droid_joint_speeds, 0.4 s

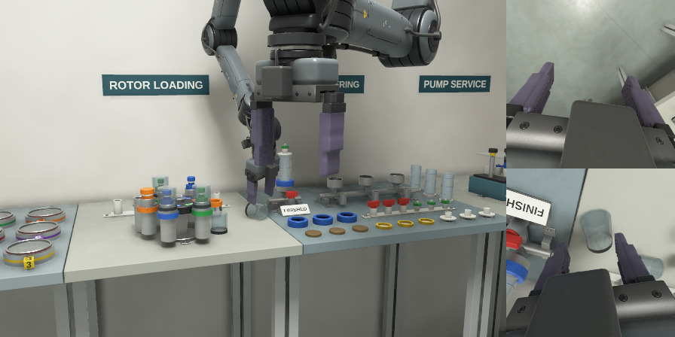R joints -20 41 -66 93 -3 -66 -14, -23 -253 74, -17 -25 -95, 98 -3 -17, 63. L joints 13 2 4 87 6 -100 -10, 505 294 301, 0 0 -100, 0 -100 0, 94. Torso joints 755. Base. Camera 957 655 394, -71 -68 -18, -69 72 0

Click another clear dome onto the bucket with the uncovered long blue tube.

[0.13, -0.23, -0.08, -0.50, 0.03, 0.24, -0.07, 0.64, 0.00, 0.00, 0.00, 0.00, 0.00, 0.00, 0.00, 0.00, 0.001, 0.000, 0.000, 0.000]
